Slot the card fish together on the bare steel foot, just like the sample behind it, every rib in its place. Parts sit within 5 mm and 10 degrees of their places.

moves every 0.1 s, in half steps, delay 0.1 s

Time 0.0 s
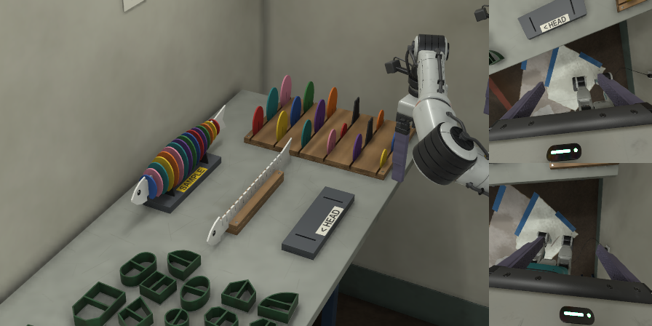C532 R652723665500600500564500577128e717668701 L591730608500600500564500577128e584676534

hold
R500494500 L500494500
R500480500e500482500 L500480500e500482500
R500464500e500464500 L500464500e500464500
R500454500e500456500 L500454500e500456500
R500452500e499456499 L500450500e501456501
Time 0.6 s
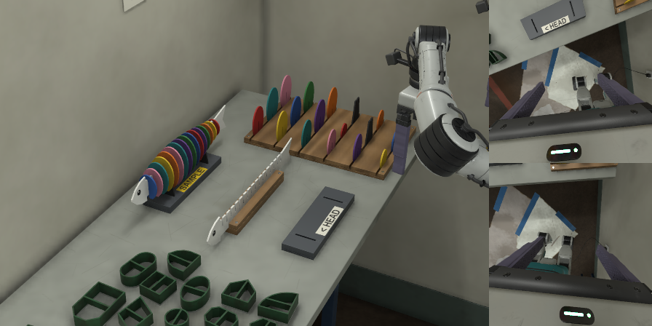C532 R652715665500600500564500577128e717662701 L591722608500600500563500577128e584669534

R500456500e499458499 L500456500e500458500
R500464500e500460500 L500464500e500460500
R500476500e500466503 L500476500e499466499
hold
hold
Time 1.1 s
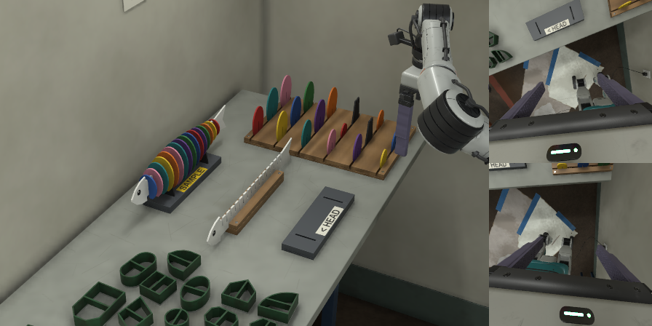C532 R652707665500600500564500577128e717653701 L591714608500600500564500577128e584660534

hold
hold
hold
B501500501
B504500509
B510500521
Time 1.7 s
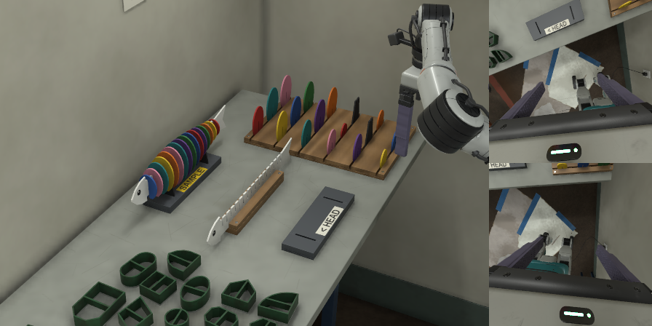C532 R652707665500600500563500577128e716653701 L591714607500600500563500577128e584660533

B516500534
B522501545
R497500500 L499500499 B526502555
B530502563
R497500497 B533502569
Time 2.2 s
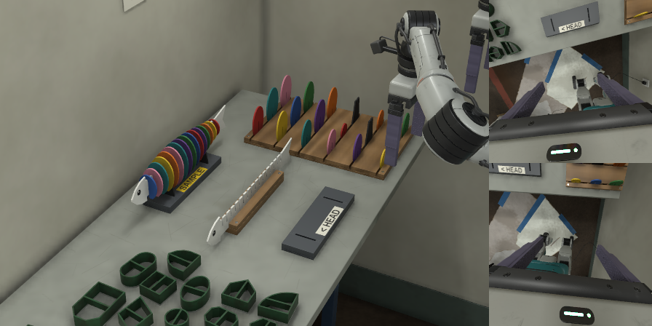C532 R630707663500600500550500587128e683653710 L579714595500600500550500587128e585660520

L499500499 B534502573
B535502574
B534502572
B532502568
B529502562
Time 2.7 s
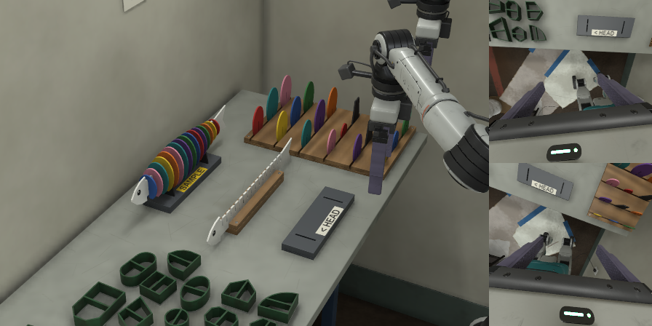C532 R594707650500600500524500597128e633653710 L564714572500600500523500597128e591660501

B526502554
B521501544
R501500501 L501500501 B515501533
B509500521
R504498501 L501500501
